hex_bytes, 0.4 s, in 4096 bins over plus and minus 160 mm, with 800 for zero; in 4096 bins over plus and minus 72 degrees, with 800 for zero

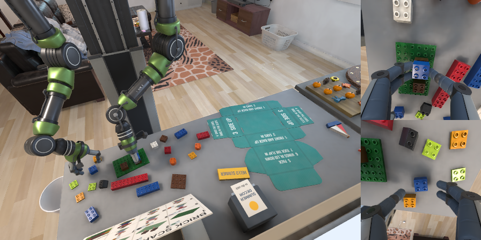R -460 685 384, 0 100 0, -81 0 -59, 63, tips 0 -40 145, 12 40 147, -12 40 147. L -253 685 420, -2 100 2, 47 3 -88, 26, tips 0 21 144, 12 -22 146, -12 -22 146. Base. Camera 735, -5 73 68, 100 6 0

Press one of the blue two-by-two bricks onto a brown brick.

8008008008008008007F480080080080080080080080080080B807878800800800EA4800800800800800800800800800800800800
